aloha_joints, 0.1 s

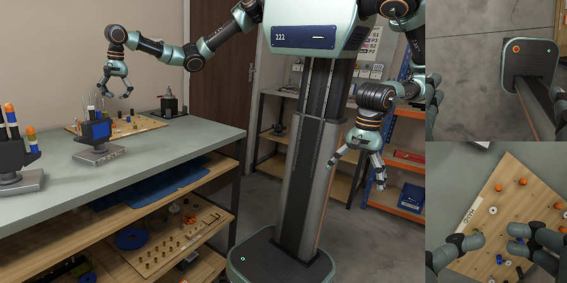R joints 29 40 77 33 -104 33, 534 -523 1007, 7 -7 -100, 73 -68 10, 22, tips 0 -20 130, 12 19 131, -12 19 131. L joints -53 15 141 9 -88 102, 151 261 877, 0 0 -100, 0 -100 0, 126, tips 0 75 145, 12 -74 147, -12 -74 147. Torso joints 815. Base. Camera 924 481 1226, -63 -69 -36, -75 66 4
[-0.921, 0.263, 2.466, 0.159, -1.530, 1.775, 1.00, 0.000, 0.075, 0.145, 0.012, -0.074, 0.147, -0.012, -0.074, 0.147, 0.509, 0.691, 1.340, 0.569, -1.816, 0.583, 0.18, 0.000, -0.020, 0.130, 0.012, 0.019, 0.131, -0.012, 0.019, 0.131, 0.815, 0.000, 0.000, 0.000]

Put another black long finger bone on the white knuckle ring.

[-0.920, 0.263, 2.466, 0.158, -1.532, 1.775, 1.00, 0.000, 0.075, 0.145, 0.012, -0.074, 0.147, -0.012, -0.074, 0.147, 0.403, 0.823, 1.320, 0.717, -1.714, 0.486, 0.18, 0.000, -0.020, 0.130, 0.012, 0.018, 0.131, -0.012, 0.019, 0.131, 0.815, 0.000, 0.000, 0.000]
